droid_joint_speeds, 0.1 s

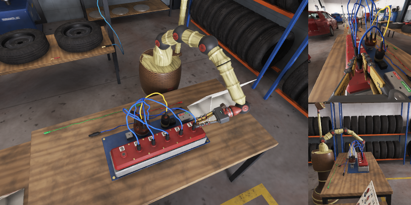R joints -9 53 19 58 -58 94 -43, 701 -127 174, -26 -90 -35, -96 28 -1, 20. Torso joints 223. Base. Camera 1117 -653 1059, -58 31 -75, 46 89 1

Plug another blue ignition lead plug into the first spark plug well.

[0.00, 0.02, 0.01, -0.01, 0.00, -0.01, 0.02, 1.00, 0.000, 0.000, 0.000, 0.00]
